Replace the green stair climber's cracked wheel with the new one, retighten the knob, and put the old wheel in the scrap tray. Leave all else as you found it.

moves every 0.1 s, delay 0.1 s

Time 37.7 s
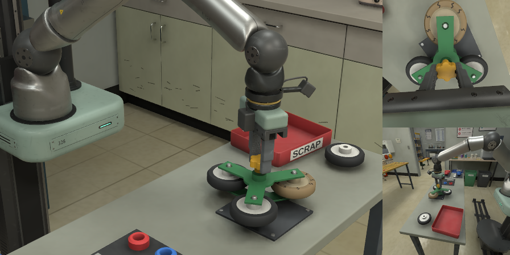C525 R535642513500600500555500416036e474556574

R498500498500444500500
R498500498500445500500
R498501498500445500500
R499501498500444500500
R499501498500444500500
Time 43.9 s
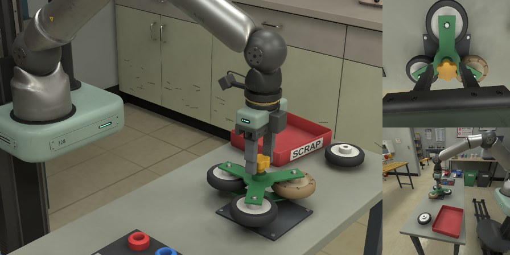C525 R534642513500600500561500580050e466553564

R500500500500500500460
R499500499500500500461
hold
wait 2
R499500498500484501500
R499500498500468501500
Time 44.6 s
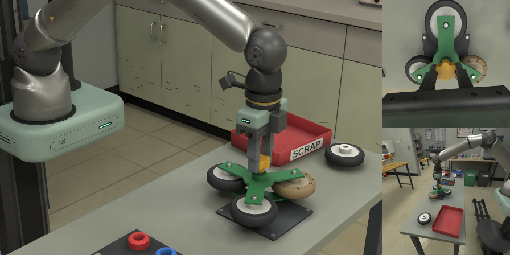C525 R535642513501600500558500581036e465554563

R499500498500458500500
R499500498500452500500
R499500498499449500500
R499500498499449500500
R499500498500449500500
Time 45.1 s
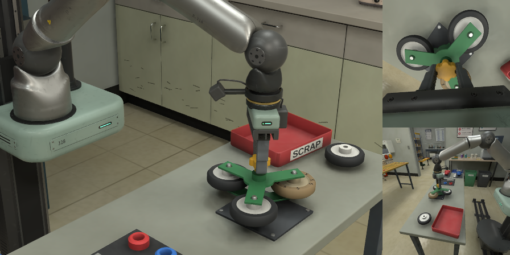C525 R535642513500600500478500598036e462554558

R499500498500449500500
R499501498499449500500
R499501498499449500500
R499501498500449500500
R499501499500449500500
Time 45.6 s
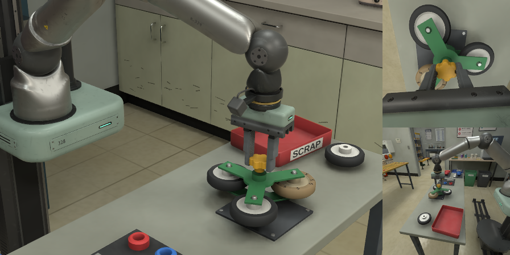C525 R535642513500600500408500539036e458556552

R499501499500449500500
R499501499500449500500
R499501498500450500500
R499501498500452500500
R499501499500460500500
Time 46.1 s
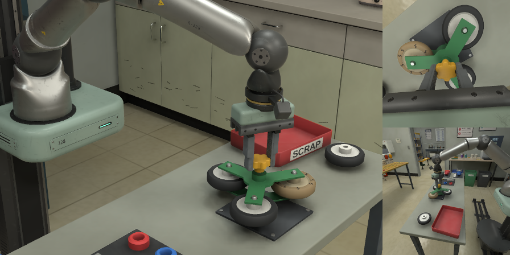C525 R534642513500600500415500448036e455558547

R499501499500470500500
R499501499500483500500
hold
hold
R499499499
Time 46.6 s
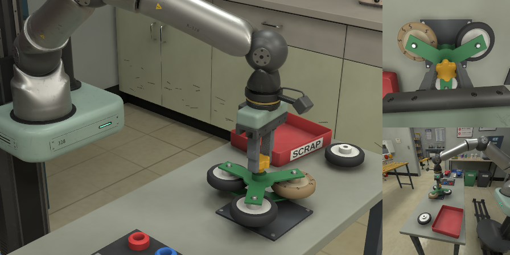C525 R534642513500600500440500420036e454559545

R499497499
hold
hold
hold
R493493496499502500500
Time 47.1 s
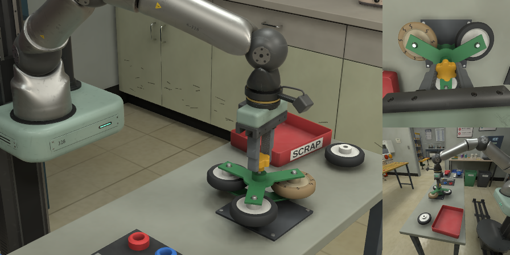C525 R534641513500600500440500420036e453559545

R485488491499504500500
R470490484500509501500
R462497482501514500500
R456499479500518500500
R456501479500518500500
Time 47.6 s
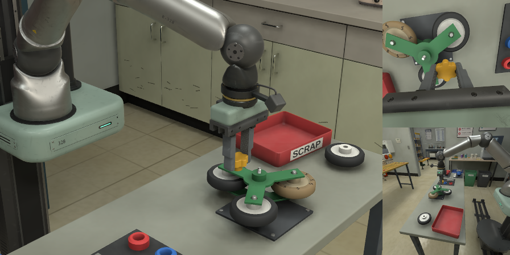C525 R518638504500600500425500434036e442551545

R463510482500517500500
R469521485500516500500
R479534490500515501500
R488544494500513501500
R496545498500508500500
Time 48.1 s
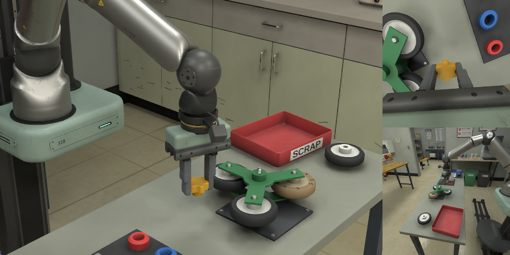C525 R504652497500600500409500459036e437552542

R498539499
R499528499
R500517500
R501508501
hold
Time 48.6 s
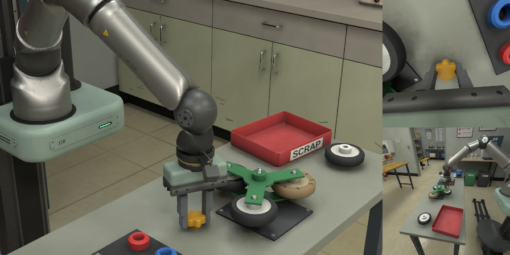C525 R503665497500600500408500461036e439557538

hold
R500503501500500500522
hold
hold
hold
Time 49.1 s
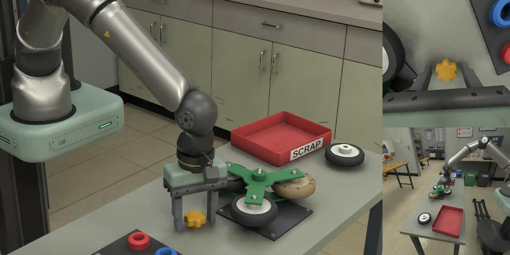C525 R503666497500600500408500461058e440557538

hold
hold
R500489499500500500493
R500477499
R501465500499501499500
R501459500497502498500
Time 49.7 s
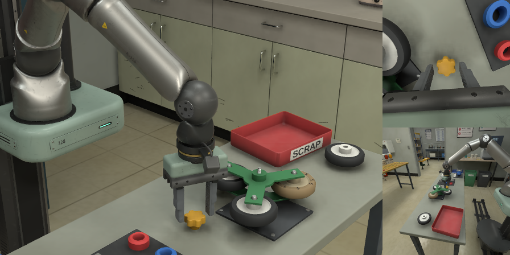C525 R503656497500600499408500461051e438553541

R503460500492504497500
R507467500488505496500
R513473502485506495500
R517477504485507495500
R521484507485507495500
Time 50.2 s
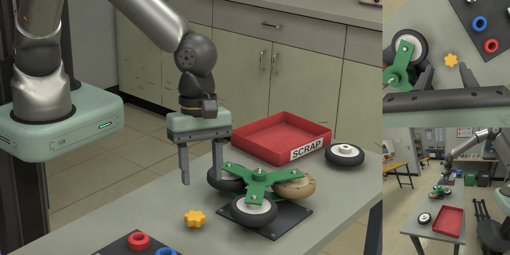C525 R508639498507597477404500471051e437540555

R524492509484507496500
R525496512484506496500
R526498513484506497500
R525499512484507497500
R525500513484507498500
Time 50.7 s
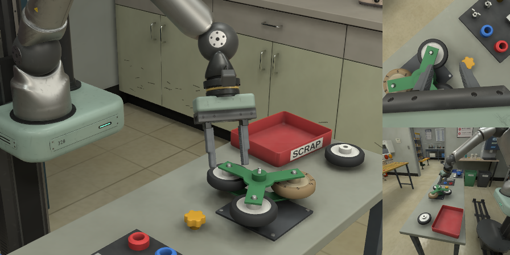C525 R522636504509585448401500483051e449538570

R524501513484507498500
R524505513484507498500
R521512511486506498500
R517519509489505499500
R510520505493503500500
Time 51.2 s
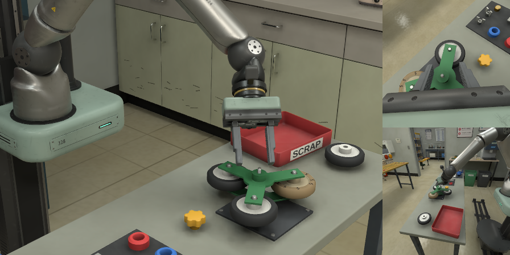C525 R534641510504568427400500494051e466545580

R503517502
R500509500
R500503500
hold
hold
R500500500500500500460
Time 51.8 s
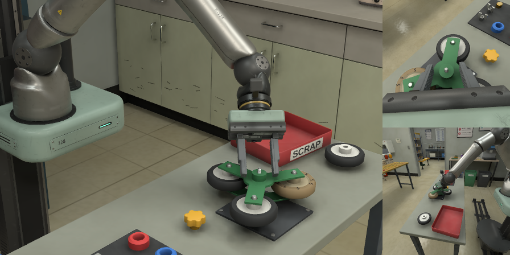C525 R535646511503566425400500495051e470548581

R500500500500500500460
R500500500500500500460
R500500500500500500490
R500500500500500500490
R500500500500500500490
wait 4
R500492500
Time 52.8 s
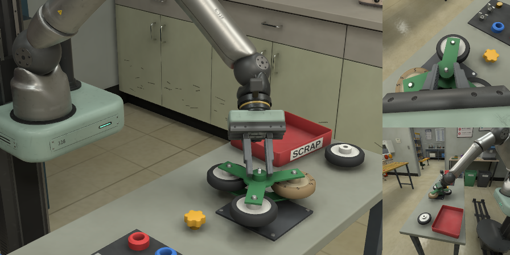C525 R535646511503566425400500495028e470548581

R499484500
R498477500
R495475501
R481481502
R466488504
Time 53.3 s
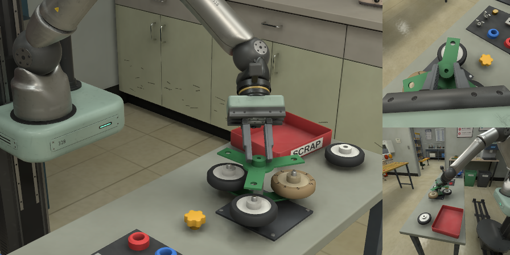C525 R531636511503567426400500495028e463541583

R456495505
R451498507
R448498506
R448499506
R448500506
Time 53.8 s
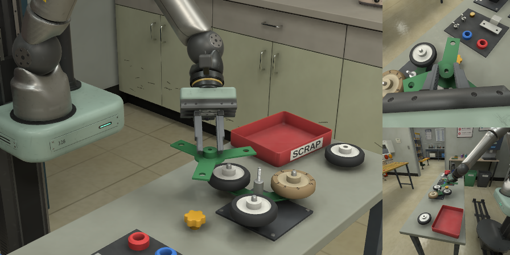C525 R508635514504566425400500495028e451532587

R451502506
R458510505
R467521504
R480535503
R490545502
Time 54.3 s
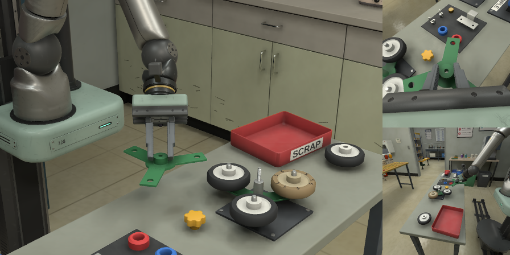C525 R484644517504566425400500495028e444528588

R496545501
R499538500
R500526500
R500516501
R499506501
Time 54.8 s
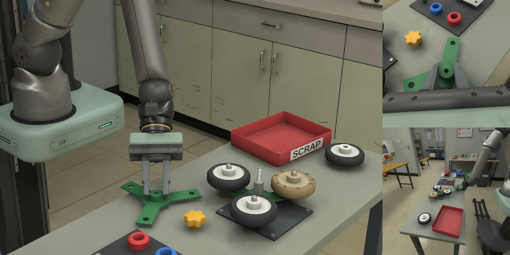C525 R483663517503567425400500495028e458538580

R500501500
hold
hold
R500501500501500500523
hold
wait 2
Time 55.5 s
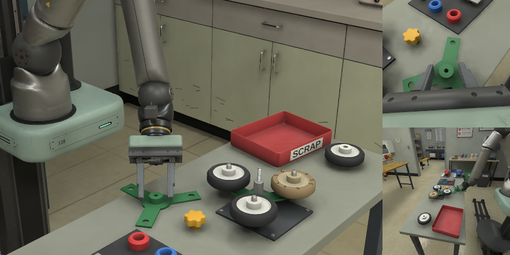C525 R483663517503567426400500495051e458539580

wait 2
R500488500
R501474500
R503461500499499499500
R507454500499497500500
R514455500499495500500
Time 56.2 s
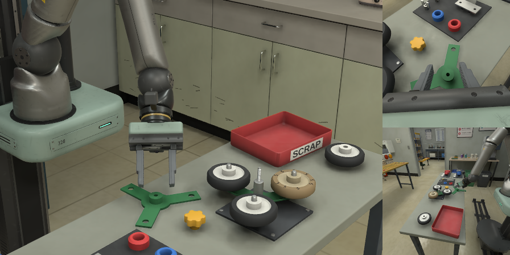C525 R484653517504567425400500495051e450532585

R524464500499494500500
R535478499498494500500
R544489500498494500500
R551497500498494500500
R554499500498493499500
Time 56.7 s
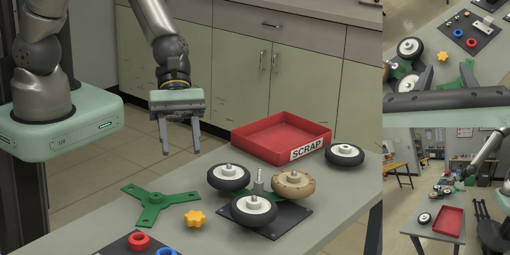C525 R502636517513564425401500483051e447529590

R556500500498493499500
R555500500498493499500
R556500500498493499500
R555500500498493499500
R554503500498493499500
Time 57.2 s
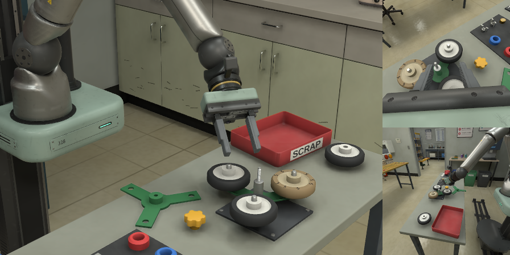C525 R533636517523562425404500471051e461538587

R550508501498493499500
R538518501499494499500
R523527500
R510527499
R503521500499499500500
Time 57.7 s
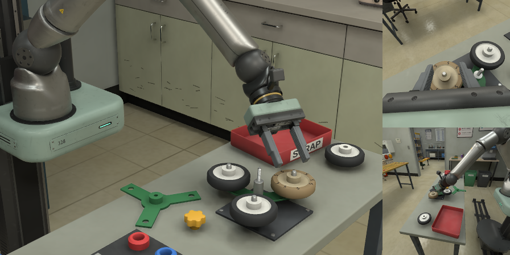C525 R553645517530560426407500462051e473550584

R500511500
hold
hold
hold
R500499501
R500499502
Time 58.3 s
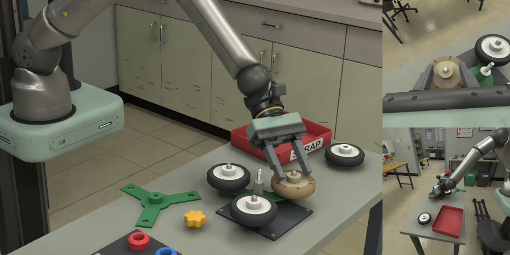C525 R553649517531559426408500462051e475551584

hold
hold
hold
R500500500500500500460
R500500500500500500460
R500500500500500500461
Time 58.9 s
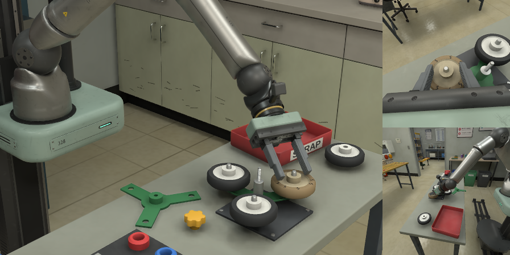C525 R553649517531559426408500462039e475551584

hold
hold
hold
R500490500
R500479500
R500470500
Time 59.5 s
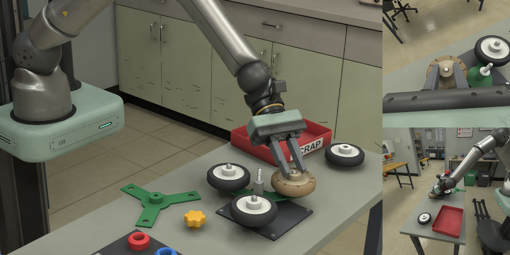C525 R553645517531559426408500462026e473549585

R501470501
R501474506
R501481514500499500500
R502489528500495500500
R502495541500492500500
